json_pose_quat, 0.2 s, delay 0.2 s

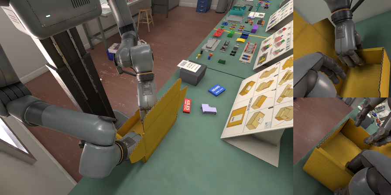R 471 -152 827, 0 0 -100, 0 100 0, 5, tips 16 37 123, 25 58 124, 6 59 124, -14 59 121. L 445 -30 903, 0 -1 -100, -71 70 -1, 49, tips 17 -14 123, 27 -79 125, 6 -80 124, -16 -80 121. Base. Camera 664 -266 1347, -45 51 -73, 80 60 -6
{"right": {"position": [0.471, -0.152, 0.827], "rotation": [0.000, 0.000, 1.000, 0.000], "gripper": 0.005, "thumb": [0.016, 0.037, 0.123], "index": [0.025, 0.058, 0.124], "middle": [0.006, 0.059, 0.124], "ring": [-0.014, 0.059, 0.121]}, "left": {"position": [0.445, -0.030, 0.903], "rotation": [0.000, 0.385, -0.923, 0.005], "gripper": 0.049, "thumb": [0.017, -0.014, 0.123], "index": [0.027, -0.079, 0.125], "middle": [0.006, -0.080, 0.124], "ring": [-0.016, -0.080, 0.121]}, "base": [0.000, 0.000, 0.000]}

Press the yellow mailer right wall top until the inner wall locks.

{"right": {"position": [0.471, -0.152, 0.849], "gripper": 0.013, "thumb": [0.016, 0.031, 0.123], "index": [0.025, 0.064, 0.125], "middle": [0.006, 0.063, 0.124], "ring": [-0.014, 0.064, 0.121]}, "left": {"position": [0.448, -0.029, 0.833], "rotation": [0.001, 0.380, -0.925, 0.005], "gripper": 0.050, "index": [0.027, -0.080, 0.125]}}
